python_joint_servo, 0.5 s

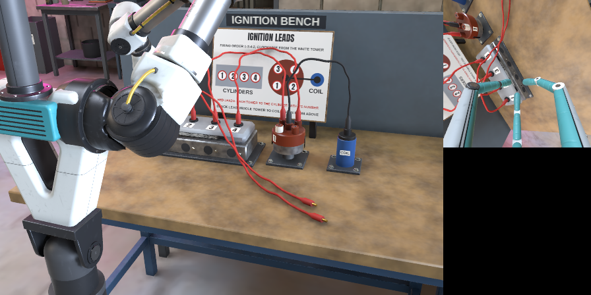R joints 138 18 -120 131 92 -65 -15, 507 0 233, 43 -9 -90, -45 84 -30, 31, tips 0 -22 200, 19 11 200, -19 11 199. Torso joints 366. Base. Camera -615 -610 699, 84 34 -43, 36 -93 -4
arm.servo_j([2.408, 0.316, -2.091, 2.286, 1.604, -1.135, -0.268])
arm.gripper.move(0.031)
arm.move_thumb(0.000, -0.022, 0.200)
arm.move_index(0.019, 0.011, 0.200)
arm.move_middle(-0.019, 0.011, 0.199)
torso.move(0.366)
base.move(0.000, 0.000, 0.000)

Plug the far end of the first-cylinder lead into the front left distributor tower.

arm.servo_j([2.396, 0.380, -2.099, 2.275, 1.684, -1.156, -0.458])
arm.gripper.move(0.030)
arm.move_index(0.020, 0.011, 0.200)
arm.move_middle(-0.019, 0.011, 0.200)
